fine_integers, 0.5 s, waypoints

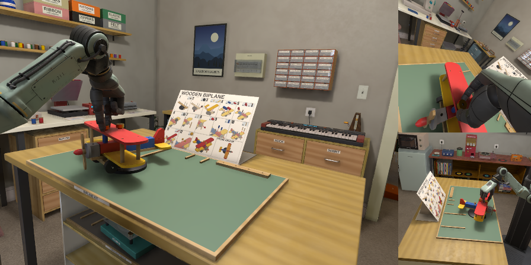R 333 -306 170, 1 0 -100, 89 -45 0, 12, tips 18 34 149, 21 77 151, 9 53 85, -14 50 76. Base. Camera -495 -254 332, 89 -40 -22, -40 -91 5
33274,-30637,16977,26727,16461,83,1221,1841,3372,14856,2131,7696,15073,856,5309,8483,-1361,4963,7564,0,0,0

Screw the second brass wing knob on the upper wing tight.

33283,-30621,16996,26749,16434,64,265,160,4106,14859,3830,7023,15029,856,5305,8401,-1360,4962,7575,-26,1,-1
